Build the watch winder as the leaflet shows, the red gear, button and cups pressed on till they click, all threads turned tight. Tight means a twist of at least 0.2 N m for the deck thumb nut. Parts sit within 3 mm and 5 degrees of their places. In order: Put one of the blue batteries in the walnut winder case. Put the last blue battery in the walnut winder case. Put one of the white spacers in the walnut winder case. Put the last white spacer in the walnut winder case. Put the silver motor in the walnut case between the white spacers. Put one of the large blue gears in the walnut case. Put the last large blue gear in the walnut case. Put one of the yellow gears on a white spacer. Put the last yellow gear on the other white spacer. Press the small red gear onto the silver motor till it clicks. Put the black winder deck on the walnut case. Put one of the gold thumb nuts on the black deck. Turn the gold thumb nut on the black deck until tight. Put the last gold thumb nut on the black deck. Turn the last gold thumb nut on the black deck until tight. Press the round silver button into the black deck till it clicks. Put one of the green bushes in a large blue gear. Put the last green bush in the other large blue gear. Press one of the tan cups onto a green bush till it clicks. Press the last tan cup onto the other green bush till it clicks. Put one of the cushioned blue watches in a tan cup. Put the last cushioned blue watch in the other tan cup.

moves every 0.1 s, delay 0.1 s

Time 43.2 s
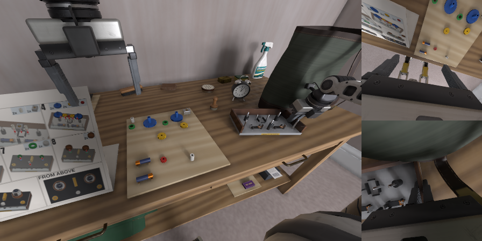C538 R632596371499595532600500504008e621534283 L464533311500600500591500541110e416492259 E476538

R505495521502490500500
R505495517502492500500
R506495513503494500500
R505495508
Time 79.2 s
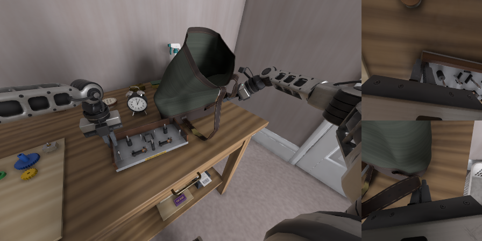C539 R558585400435569533547501588002e600539310 L438595332500600500589500546008e407525268 E476538

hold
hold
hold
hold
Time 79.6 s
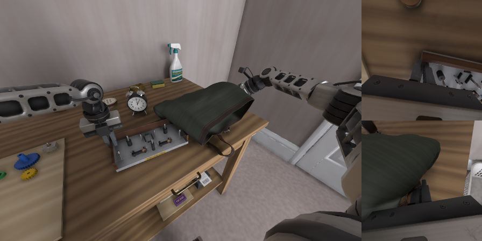C539 R558585400435569533547501588002e600539310 L438595332500600500589500546008e407525268 E476538

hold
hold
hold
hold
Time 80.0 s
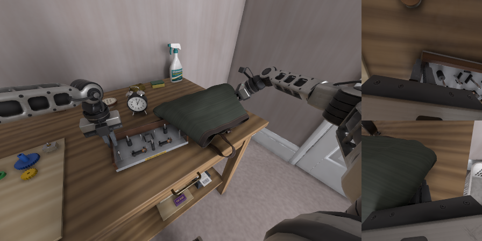C539 R558585400435569533547502588002e600539310 L438595332500600500589500546008e407525268 E476538

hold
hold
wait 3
L488498497
R504499501501502499500 L491499497
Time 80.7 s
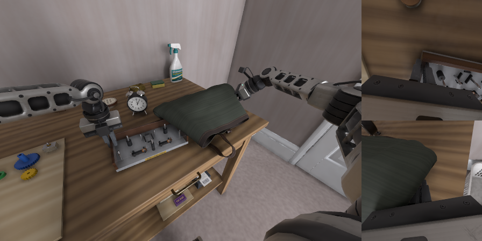C539 R558585400435569533547502588002e600539310 L438595332500600500589500546008e407525268 E476538

R502499501500501499500 L494499498
R501499501500501500500 L497499499
R501499500501501500534 L499499499
R502500500 L499499499
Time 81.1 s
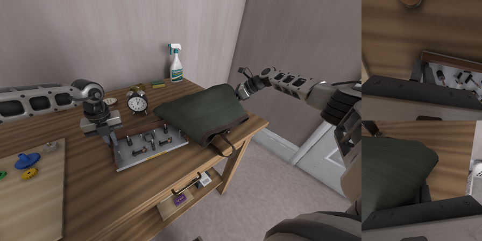C539 R557585400434568532546503589002e599540311 L438595332500600500589500546008e408525268 E476538

R502499501500501499500
hold
hold
hold
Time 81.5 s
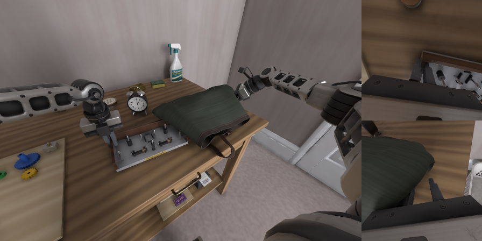C539 R558585400435569533547502588036e599540311 L438595332500600500589500546008e407525268 E476538

L500499500
hold
R501499500
R506495499
R512490497
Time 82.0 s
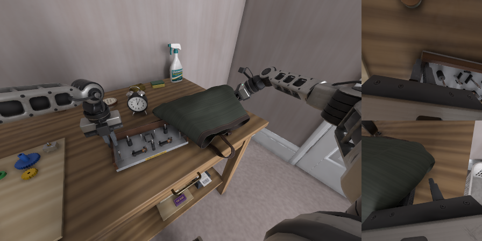C539 R558584400435569533547502588036e599540311 L438595332500600500589500546008e408525268 E476538

R519485496
R522483496
R523482495
R522481491
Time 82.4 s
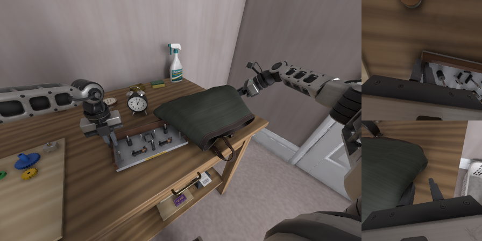C539 R566578399435569533547502588036e602538309 L438595332500600500589500546008e408525268 E476538

R523478484500500499500
R524475476499501497500
R525474470499501496500
R524474467499501496500
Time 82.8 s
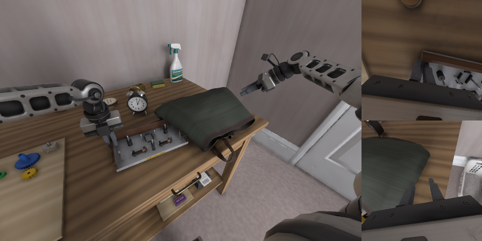C539 R577568391438571533548501588036e609535302 L438595332500600500589500546008e408525268 E476538

R519476462498501497500
R512481457498501497500
R503489454498501497500
R494495452498501497503e517503460
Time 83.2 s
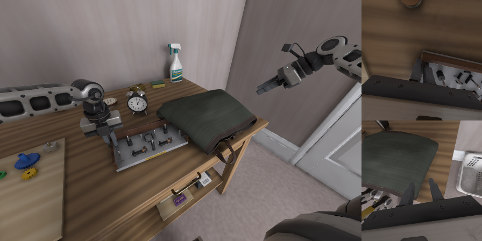C538 R584559374442575533550500587036e619533287 L438595332500600500589500546008e408525268 E476538

R488500452498501497500e514505461 Le501497501
R486502452498500497500
R485503452498500497500
R485504451497501497500
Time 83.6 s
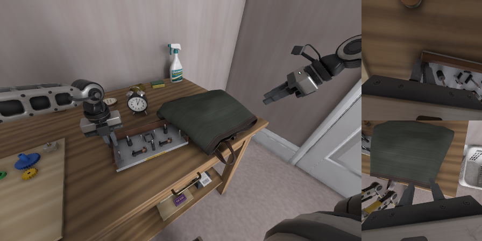C538 R579559353446578532551499586039e625534270 L438595332500600500589500546008e408524268 E476538

R485503452497501498500
R485503455498500498500
R489502466498500498500
R493502478
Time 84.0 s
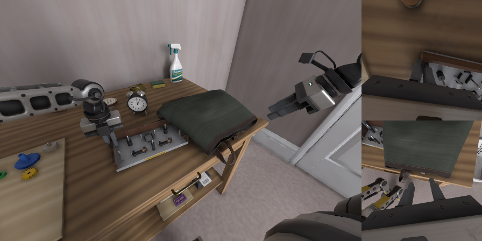C538 R573560333450581531552499585039e627535253 L438595332500600500589500546008e408524268 E476538

R496501489
R498500495
R499500498
hold
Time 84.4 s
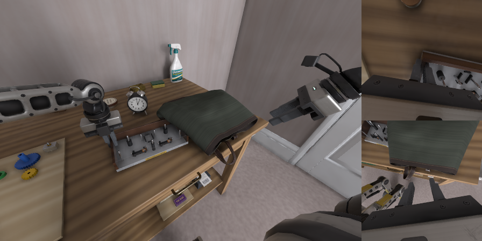C539 R572561329451582530553500585039e627535248 L438595332500600500589500546008e408524268 E476538

hold
hold
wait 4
R497503499499502499500e500501501
R492507498498505498500e500500503
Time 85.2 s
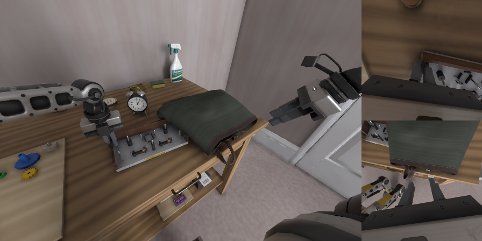C539 R572561329451582530553500585039e627535248 L438595332500600500589500546008e408524268 E476538

R486512497496509496500e499496506
R481516497495513495500
R478519496494515494500
R477520495494515494500
